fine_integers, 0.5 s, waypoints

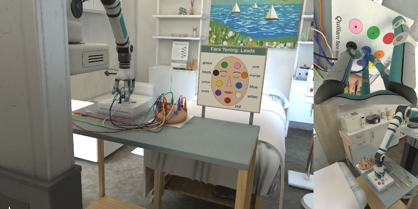R 676 145 91, 0 0 -100, 82 -58 0, 7, tips 0 -12 146, 92 -30 144, 7 11 147, -7 8 146, -93 -30 143. Base. Camera -589 -612 430, 88 40 -25, 41 -91 3
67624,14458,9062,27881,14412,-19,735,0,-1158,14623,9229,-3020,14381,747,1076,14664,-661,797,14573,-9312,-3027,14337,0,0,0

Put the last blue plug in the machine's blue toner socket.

67601,14330,8281,27881,14417,-6,0,0,261,13801,9090,-2915,14430,-59,-126,13858,140,-119,13860,-9072,-2939,14374,-14,8,0
